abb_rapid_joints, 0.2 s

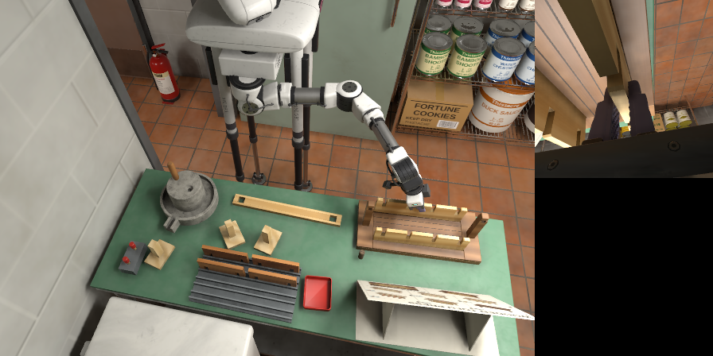R joints -102 94 92 74 -70 -79 -66, 491 660 92, -3 44 -90, -100 -5 1, 12. Torso joints 671. Base. Camera 1291 368 1321, -55 -18 -82, -22 97 -6
MoveAbsJ [-102.2,93.8,91.8,73.5,-70.3,-78.8,-66.5], vmax, fine, tool0;
g_MoveTo 11.5;
Set_torso [671.1];
Set_base [0.0,0.0,0.0];

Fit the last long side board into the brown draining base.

MoveAbsJ [-102.0,93.6,91.8,73.2,-70.1,-78.7,-66.3], vmax, fine, tool0;
g_MoveTo 0.5;
Set_base [-0.2,-0.2,0.0];
